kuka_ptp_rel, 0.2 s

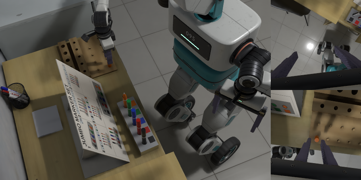R joints 86 79 -90 129 -93 87 -113, 338 -326 73, 0 0 -100, -29 -96 0, 34. L joints 160 78 -115 128 -51 115 -105, 249 330 306, 0 0 -100, 33 -94 0, 128. Torso joints 277. Base. Camera 820 625 1398, -30 -46 -84, -79 61 -6

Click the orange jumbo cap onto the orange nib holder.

R: PTP_REL {A1 -0.32, A2 0.65, A3 -0.20, A4 -0.01, A5 -0.34, A6 -0.43, A7 -0.64}
L: PTP_REL {A1 0.03, A2 -0.05, A3 0.03, A4 0.03, A5 0.06, A6 -0.01, A7 0.06}
